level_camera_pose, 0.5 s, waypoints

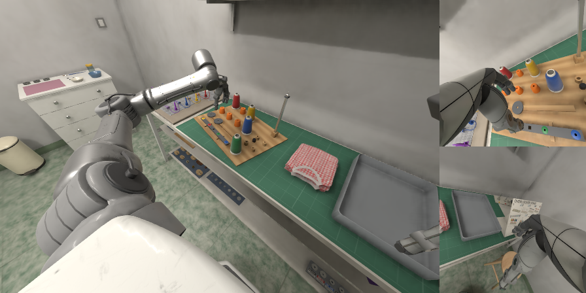R 311 230 47, 0 100 0, 99 0 -10, 104, tips 9 -10 133, 25 112 135, 7 113 135, -11 113 131. L 7 366 683, 0 100 -1, -48 -1 -88, 68, tips 12 -9 134, 26 -93 136, 7 -93 135, -11 -44 71. Base. Camera 552, 0 70 71, 100 0 0
R578557262500600500599500490104t500500500i500500500m500500500r500500500 L502591421500600499452499412068t500500500i500500500m500500500r500500500 B500500500

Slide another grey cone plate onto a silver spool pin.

L497624444500600500465500406069i500501500
